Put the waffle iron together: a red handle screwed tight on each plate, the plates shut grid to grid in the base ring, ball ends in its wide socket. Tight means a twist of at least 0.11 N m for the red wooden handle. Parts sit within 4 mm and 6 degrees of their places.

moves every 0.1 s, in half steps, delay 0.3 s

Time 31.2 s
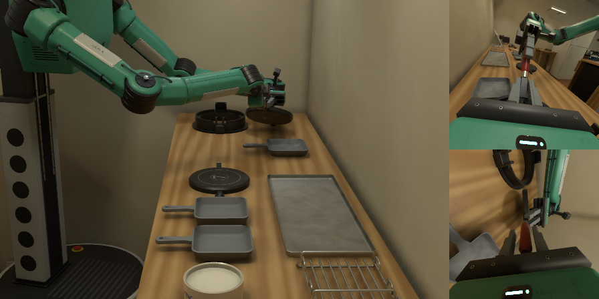C518 R535617742522553582501416554036e443588647 L541622755474504404404501526016e462606817

R496498499500500500464
hold
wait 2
R497498497501504504500
R497498497510524535500
R497498497517544569500
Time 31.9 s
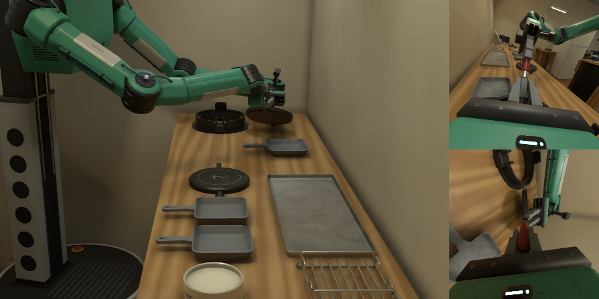C518 R535617742522553582501416554020e444588647 L541622755474504404404501526016e462606817

R497498497523554585500
R497498497523558590500
R495498496523558590500
R495498496523558590500
R495500496523558590500
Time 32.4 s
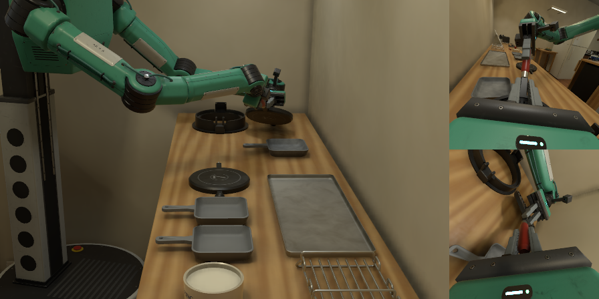C518 R536617742522552582547420538020e444587646 L541622755474504404404501526016e462606817

R494498498523556590500
R494498498521556589500
R494498498521556589500
R495498496523556590500
R495500496523556592500
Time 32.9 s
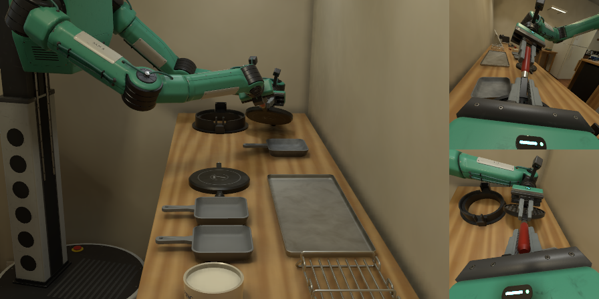C518 R535617742522552582596472491020e444585645 L541622755474504404404501526016e462606817

R495498496523556592500
R494498498523556590500
R494498498523556590500
R494498498523556592500
R494498498523554590500
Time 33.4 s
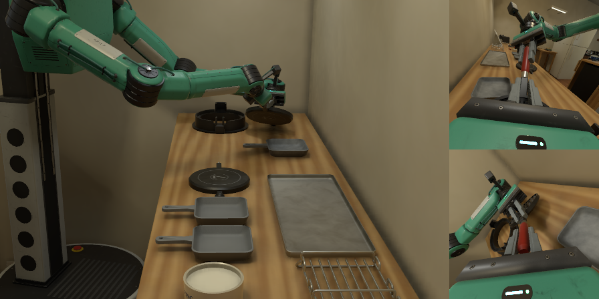C518 R535617742523552582562558446020e446582644 L541622755474504404404501526016e462606817

R494498498523554590500
R494498498523554590500
R496498499523554590500
R496498499523554590500
R496498499523556590500
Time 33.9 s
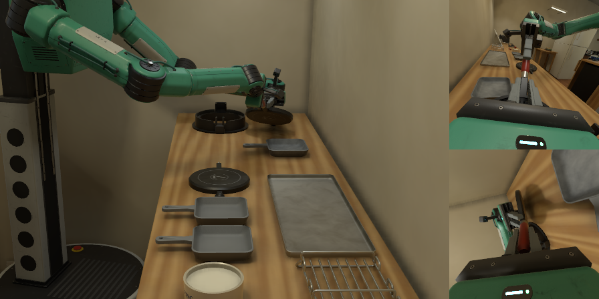C518 R535617742523552582481585451020e447578642 L541622755474504404404501526016e462606817

R494498498525556590500e510474501
R494498498525556590500
R497498497524554588500
R497498497524556588500
R497498497524556588500
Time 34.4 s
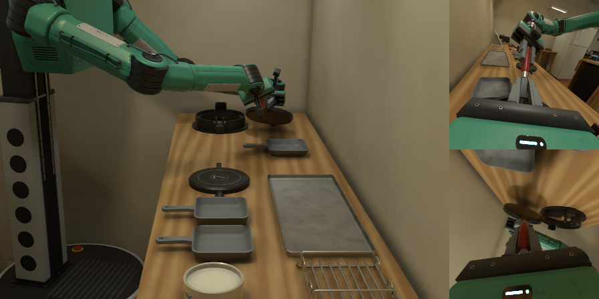C518 R536617742523552582407536503020e449572641 L541622755474504404403501526016e462606817

R497498497523552583516
R497498497514534553500
hold
hold
R497498497500500500500
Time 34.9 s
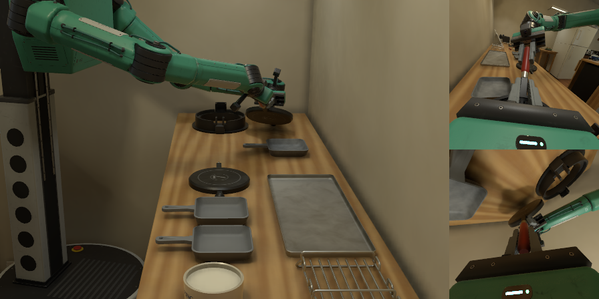C518 R536617742522552582423458548020e451565640 L541622755474504404403501526016e462606817

hold
R496496501498496493500
R496496501489478463500
R496496499481456431500
R496496499477446415500
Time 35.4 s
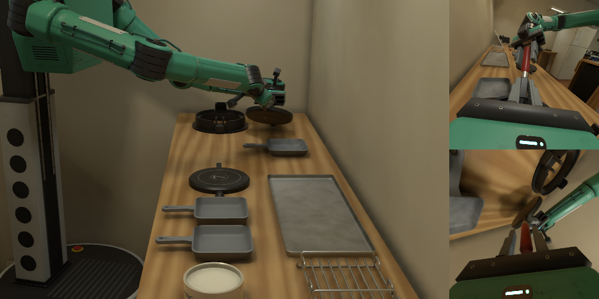C518 R536618741522552582430450551036e452564640 L541622755474503404403501526016e462606817

R496496499476444412500
R496496499476444412500
R496496501476444412500
R494498500477444410500
R494496498475442410500
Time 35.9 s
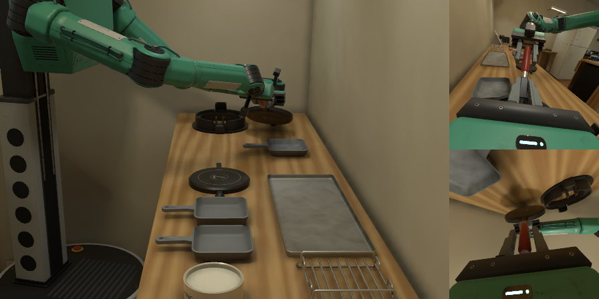C518 R536617742522553582403505523036e450569641 L541622755474504404404501526016e462606817

R496496499474444412500
R496496499477444410500
R496498499477444410500
R496498499476444412500
R496496501476444412500
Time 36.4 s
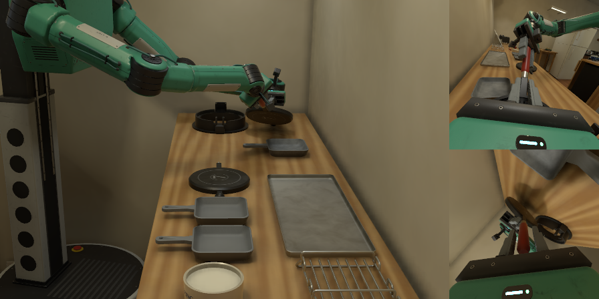C518 R535617742522553582439573469036e448575642 L541622755474504404404501526016e462606817

R494498498476444412500
R494498498475444410500
R496496499475444410500
R496496499477442410500
R497498497476444412500
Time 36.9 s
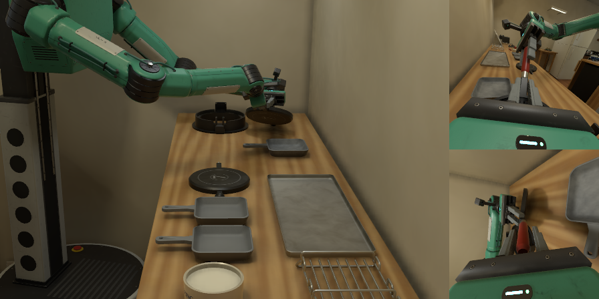C518 R535617742522553582528577443036e446580643 L541622755474504404404501526016e462606817

R497498497476444412500
R496498499476444412500
R498498499477442410500
R498496499477442410500
R498496499475442410500
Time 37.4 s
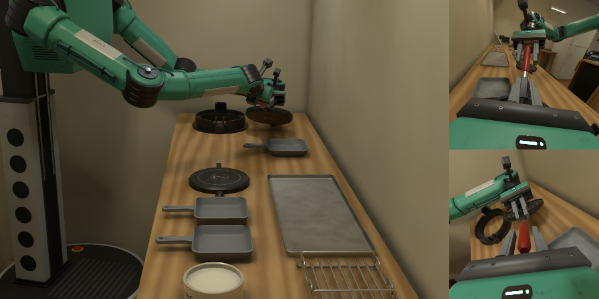C518 R535617742522553582593513466036e445583644 L541622755474504404404501526016e462606817

R496496499474444412500
R496496499476444412500
R498496499477444410500
R498498499477444410500
R498496499477448417500
